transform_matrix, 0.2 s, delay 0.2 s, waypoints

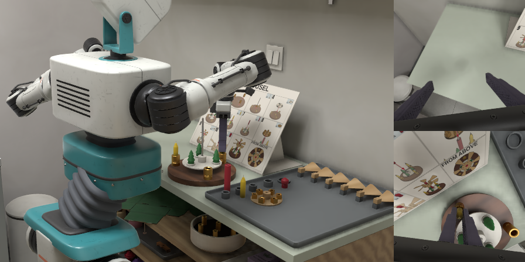R 501 41 75, 0 1 -100, -71 -70 -1, 14. L 370 474 159, 47 17 -87, 34 -94 0, 128. Base. Camera -683 -1168 618, 64 72 -28, 75 -66 2
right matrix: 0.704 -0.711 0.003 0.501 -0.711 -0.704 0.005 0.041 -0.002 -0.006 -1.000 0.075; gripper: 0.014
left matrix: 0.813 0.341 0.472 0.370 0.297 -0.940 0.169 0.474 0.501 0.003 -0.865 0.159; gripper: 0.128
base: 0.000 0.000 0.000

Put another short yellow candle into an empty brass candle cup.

right matrix: 0.704 -0.710 -0.001 0.500 -0.710 -0.704 -0.001 0.041 0.000 0.002 -1.000 0.071; gripper: 0.024
left matrix: 0.813 0.342 0.471 0.370 0.299 -0.940 0.166 0.474 0.499 0.006 -0.867 0.159
